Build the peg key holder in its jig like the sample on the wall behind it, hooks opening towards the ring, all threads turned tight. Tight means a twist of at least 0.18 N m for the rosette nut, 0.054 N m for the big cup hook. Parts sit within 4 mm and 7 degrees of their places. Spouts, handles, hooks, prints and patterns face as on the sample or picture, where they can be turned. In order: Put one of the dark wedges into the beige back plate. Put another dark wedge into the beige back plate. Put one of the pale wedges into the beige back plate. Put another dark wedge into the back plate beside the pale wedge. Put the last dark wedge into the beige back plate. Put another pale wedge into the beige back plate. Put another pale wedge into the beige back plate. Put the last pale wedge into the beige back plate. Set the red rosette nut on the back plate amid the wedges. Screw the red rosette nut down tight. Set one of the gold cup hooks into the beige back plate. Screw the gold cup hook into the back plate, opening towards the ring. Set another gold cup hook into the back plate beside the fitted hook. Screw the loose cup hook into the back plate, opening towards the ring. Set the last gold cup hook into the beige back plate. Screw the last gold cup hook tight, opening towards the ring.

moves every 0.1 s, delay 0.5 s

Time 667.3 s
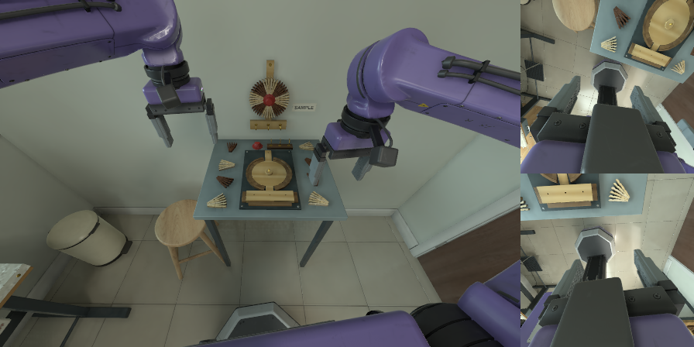C547 R545572317500600500599500514094e616534277 L462560335500600500599500514094e418513264

hold
R500498500 L500498500
R500492500e500492500 L500492500e500492500
R500483500e500483500 L500483500e500483500
R500473500e500474500 L500473500e500475500
R500466499e499469499 L500466499e502470499
R500466499e499468499 L500466499e502470499
R500469500e499470499 L500468500e501470499
R500471500e500471500 L500471500e500471500
R500471500e500471500 L500471500e500471500
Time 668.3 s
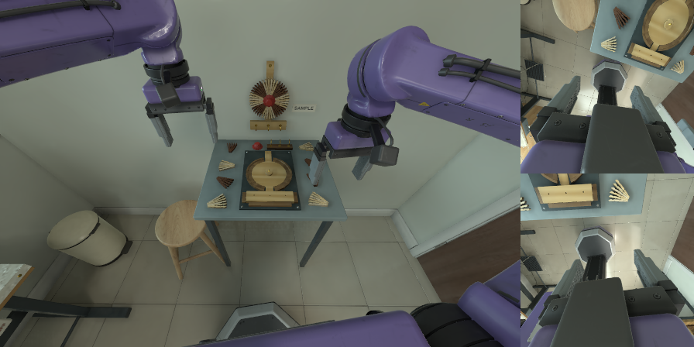C547 R545571317500600500599500514094e616534277 L462560335500600500599500514094e418513264

R500471500e500471500 L500472500e500471500
R500473500e500472500 L500473500e499472500
R500479500e502475502 L500479500e498474501
R500487500 L500487500
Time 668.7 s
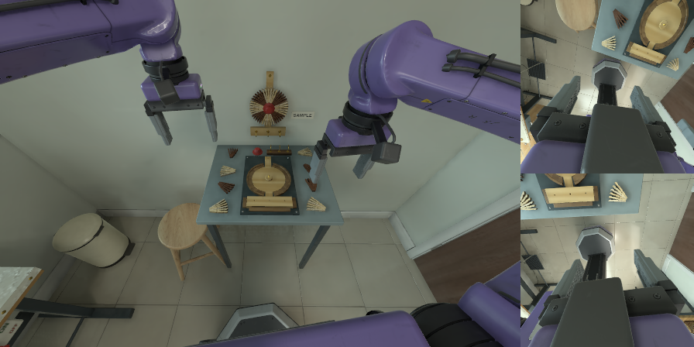C547 R545570317500600500599500514094e616533277 L462558335500600500599500514094e418513264

hold
hold
hold
hold
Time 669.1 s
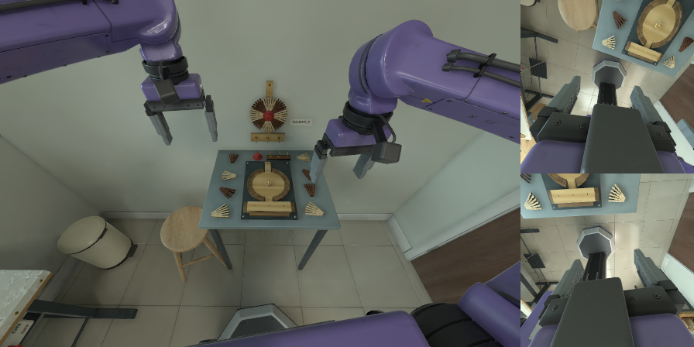C547 R545570317500600500599500514094e616533277 L462558335500600500599500514094e418513264

hold
B500500495
B500500482
B501500463
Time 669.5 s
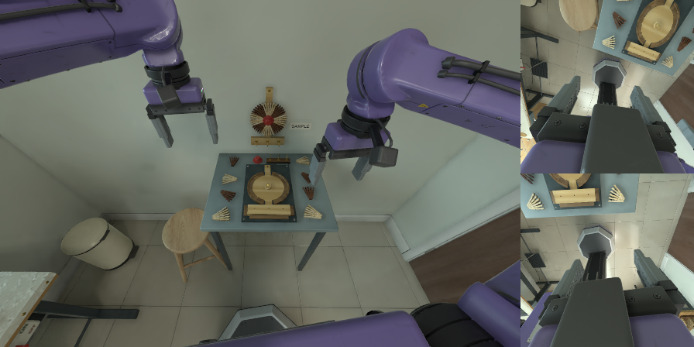C547 R545572317500600500599500514094e616534277 L462560335500600500599500514094e418513264

R502500499 B502500447
L504499500 B502500438
B501500438
B501500446
B501500461
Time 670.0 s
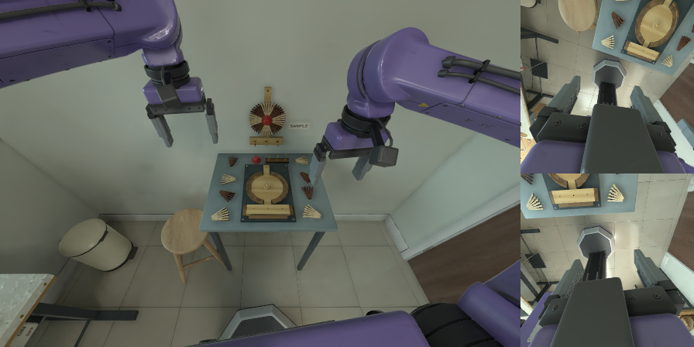C547 R545572317500600500599500514094e617534277 L462560335500600500599500514094e418513264

L497500499 B501500480
B506500497
R497500501 B517500508
L498501502 B533500514
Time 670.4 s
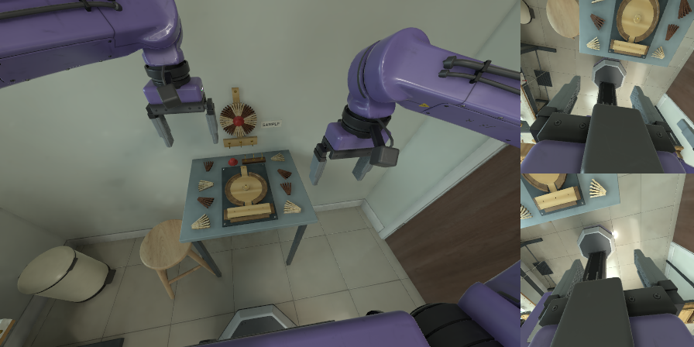C547 R545572317500600500599500514094e616534276 L463560335500600500599500514094e418513264

B546501519
B555501523
L498502505 B559501523
B558501521
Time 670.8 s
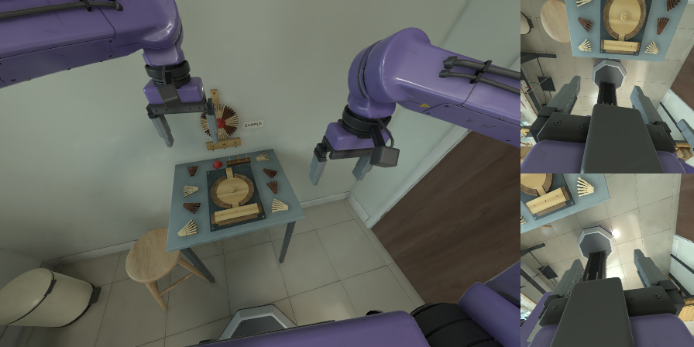C547 R545572317500600500599500514094e616534277 L462560335500600500599500514094e418513265

B551501520
B540501516
B526500510
L501498496
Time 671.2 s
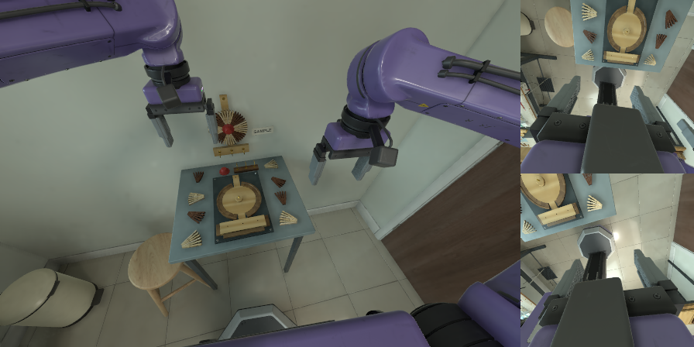C547 R544572317500600500599500514094e616534277 L462560335500600500599500514094e418513265

hold
hold
hold
hold
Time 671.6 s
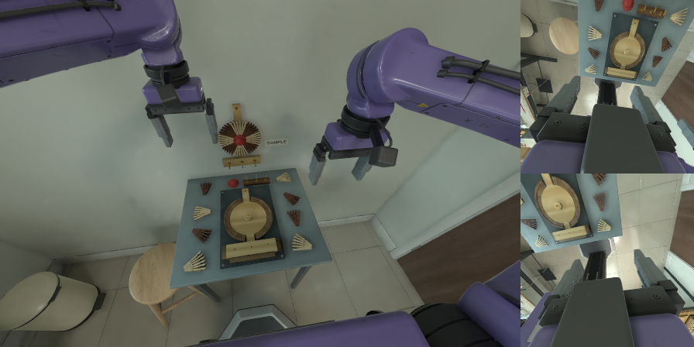C547 R545572317500600500599500514094e616534276 L462560335500600500599500514094e418513263

L499502504
hold
hold
R500500498 L500500498
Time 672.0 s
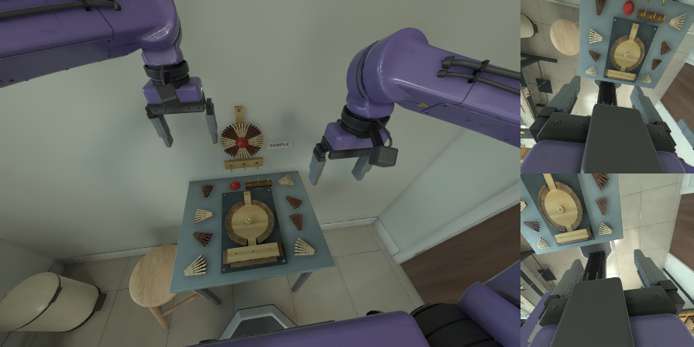C547 R544572318500600500599500514094e616534278 L462559335500600500599500514094e418513265

R500503501500497500500 L499505498500501500500
R499508504500493500500 L497512499500502500500
R498516507500486500500 L495523497500504500500
R498523508500480500490 L492534494500506500490
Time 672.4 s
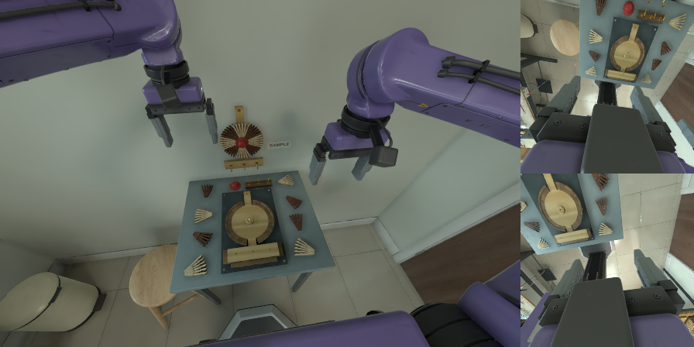C547 R545572317500600500599500514094e616534276 L462560335500600500599500514094e418513264

R497532511500473500500 L490546491500509500500e475513501
R497538514500467500500 L487556489500511500500e470517503
R496545517500461500500 L485566488500512500500e468522504
R495550519500457500500 L484574488500513500500e468525505
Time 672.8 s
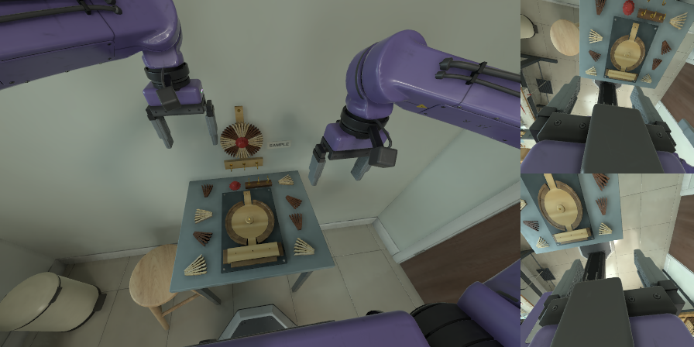C547 R544573318500600500599500516094e616534278 L462561335500600500599500513094e417513264

R495555519501455500500 L484580486500514500500e469528507
R496557520501454500500 L483583485500515500500e471531509
R496558520501453501500 L483585485500515500500e474533511
R496559520500454501500 L483585485500515500500e477534512
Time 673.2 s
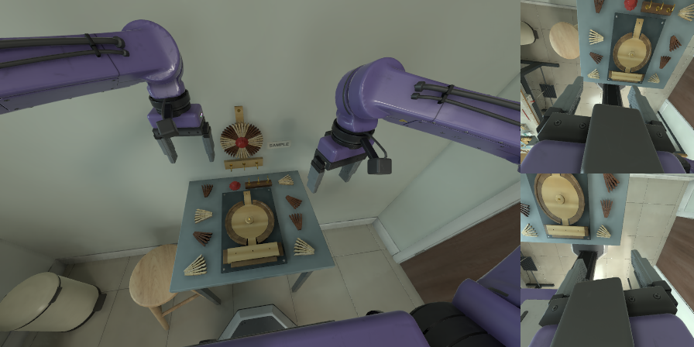C547 R544581321500600500591500541084e616539282 L459574333500600500600500505084e410517265

R496558519500456500500 L484584486500514500500e480535513
R496556517501459500500 L486581487500513499500e484535514
R496552515501464500500 L487576488500511499500e488534514
R497548513501469500500 L489570490500509500500e493531515
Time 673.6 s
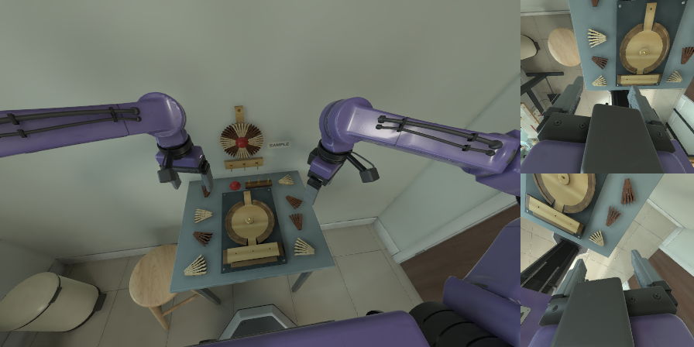C547 R542598327500600500562500579084e616548288 L454598329500600500599500490084e401525266

R498542510501476500500 L492561492501507500500e496528514
R499536507501483500500 L494551494501505500500
R499527504 L497538496
R499518501 L498527498
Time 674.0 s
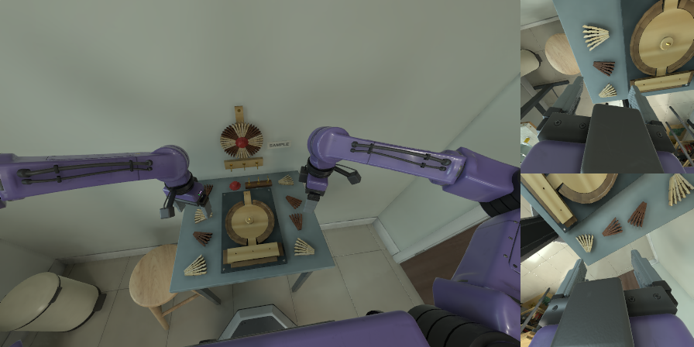C547 R541616333500600499518501598084e615558294 L449625324500600500597500474084e394536271

R500510500 L499515499
hold
hold
hold
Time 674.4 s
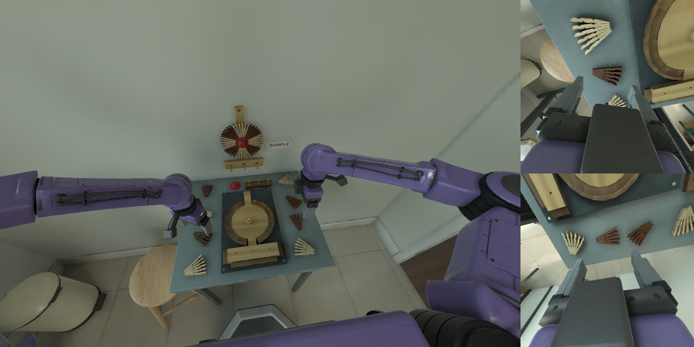C547 R540631337500600500488500599084e613565297 L446646322500600500594500466084e392545275

hold
R500500500
hold
hold
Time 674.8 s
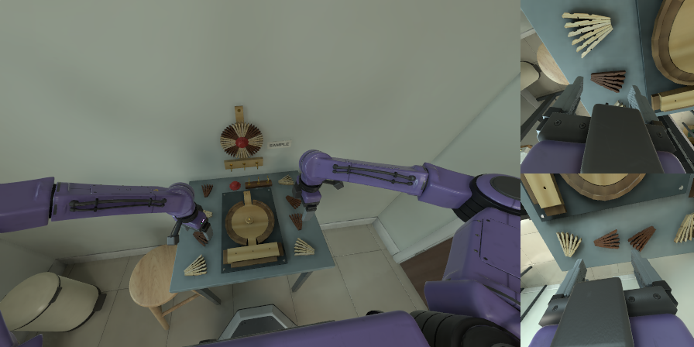C547 R540635337500600500484500599084e613567298 L445653321500600500594500465084e393548278

hold
L501502499
L501505499
L501510498
L500513498
L500515498
L500515498e501510505
L500513499
L500510500
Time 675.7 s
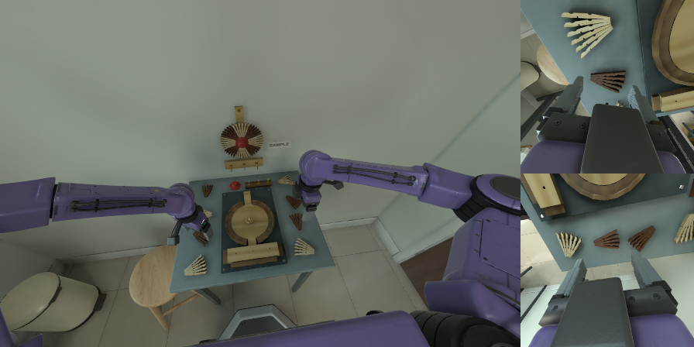C547 R540635337500600500484500599084e613567298 L446653321500600501594500465084e393549278

L500507500
L500503500500501500460
L500501499500501500460
L500500499500500500460
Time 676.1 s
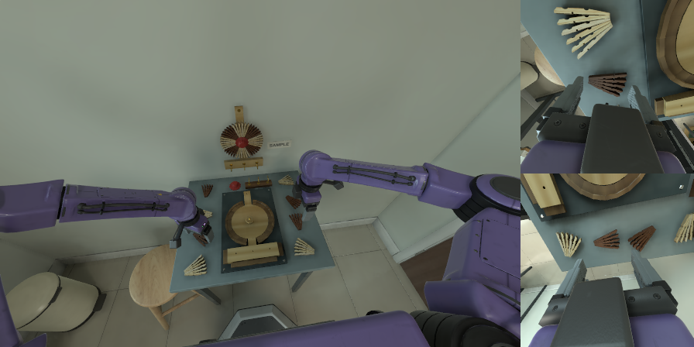C547 R540635337500600500484500599084e613567298 L446658320500600500594500465084e394551279

L500500499500500500490
R500500500500499500500 L500499500500500500490
R500500502500498500500 L500496500500500500490
R500500504500496500500 L500490500
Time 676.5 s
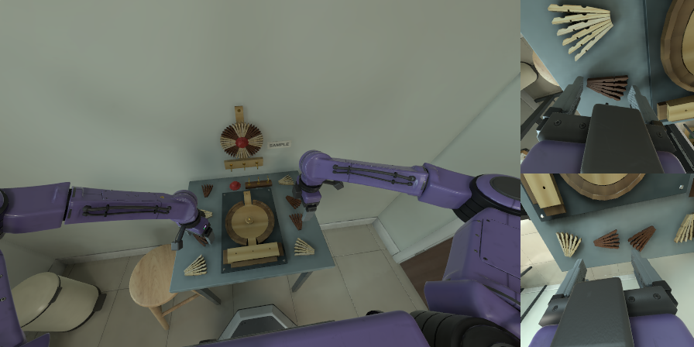C547 R540635337500600500484500599084e613567298 L446660320500600500594500465075e394552280

R499500508500493500500 L501483500500501500500
R499500512500490500500 L503476501500504500500
R499500517500487500500 L509474501500513500500e498491494
R499500520500484500500 L516474502500523500500e501494498
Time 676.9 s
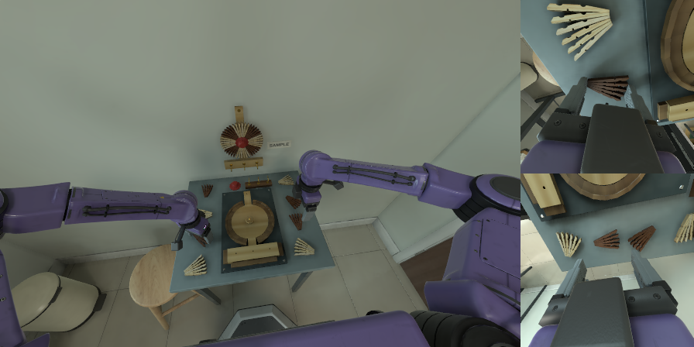C547 R540635337500600500484500599084e613567298 L446660320500600500593500464071e394552280

R499502523500482500500 L524481502500535500500e506500505
R499504525500480500500 L531487504500545500500e511504512
R499509527500479500500e488511510 L538494504501554500500e515509517
R499513528500478500500 L542498505501561500500e518513520
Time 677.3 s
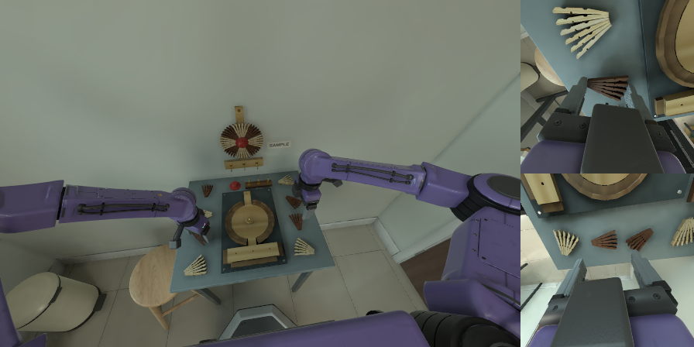C547 R540636339500600500478500598084e612567298 L446656320500600501593500463071e393550279

R499517527500479500500 L545500505502565500500e520515521
R499520526500480500500 L546500505502567500500e521517521
R499522524501481500500 L545500504502565500500e522517520
R499524522501483501500 L543500504502562500500e524517519
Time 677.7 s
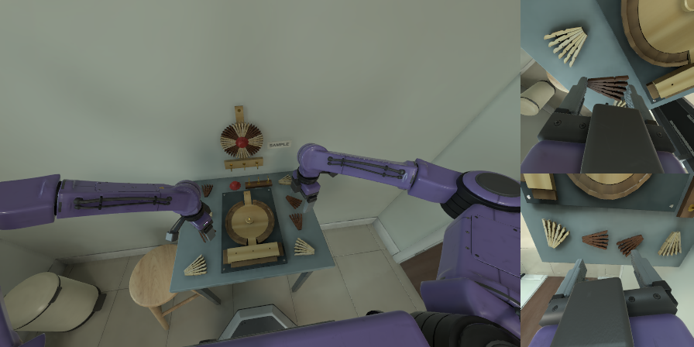C547 R540636346500600500460500592084e609568301 L452649321500600501577500436071e395549280

R499524519501485501500 L538500504502555500500e522515516
R499523515500488500500 L532501503501546500500e518515513
R500521510500492500500 L523504502501534500500e512513509
R499519505 L515507501501522500500e510511507
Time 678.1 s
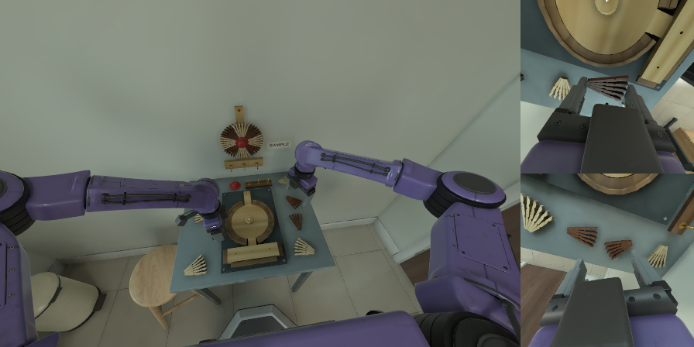C547 R539641355500600499440501580084e605572305 L466649323501600501519501402071e401553286

R500515502 L507509501e505509504
R499510500 L503508500e502506502
R500506500 L501506500500502499500e501503501
Le500500500
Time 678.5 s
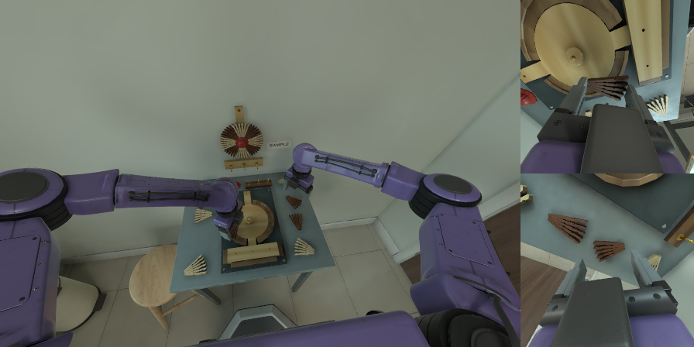C547 R539648361500600499427500568084e601576307 L478649324501600502457503410071e408558292

hold
R500500500 L500500500500500500500
hold
hold
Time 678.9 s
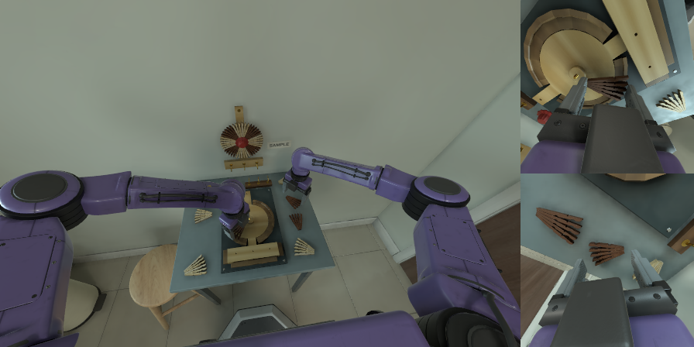C547 R539654362500600499424500566084e599579308 L482651324502600503441503420071e410561294

hold
hold
hold
R500502499 L500502499
R500504499 L500504499
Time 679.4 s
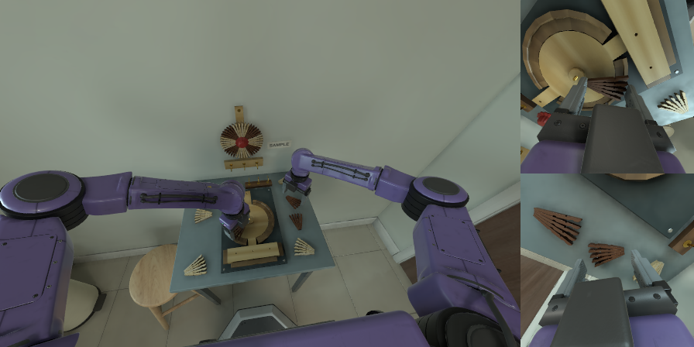C547 R539654362500600499424500566084e599579308 L482652324502600503440504420071e411561294

R500508498 L501506500
R500510498 L502507502
R500512498 L503508503
R500513498 L503508503
R500512499 L502507503
R500509499 L501505502
hold
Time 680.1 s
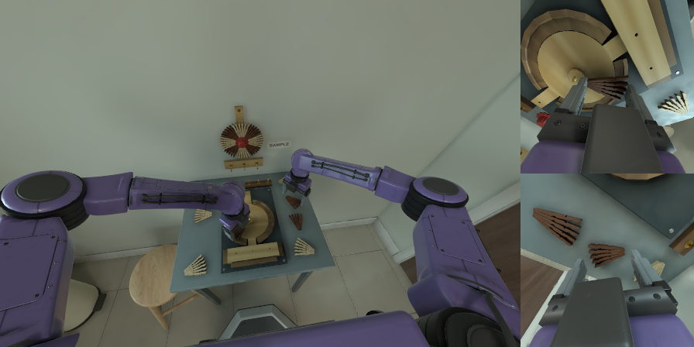C547 R539655362500600500425500566084e599580308 L482653324502600503440504420071e411562294

R500502500500500500460 L500503501501500500510
R500501501500500500460 L500503501501500500506
R500501501500500500460
R500501500500500500490
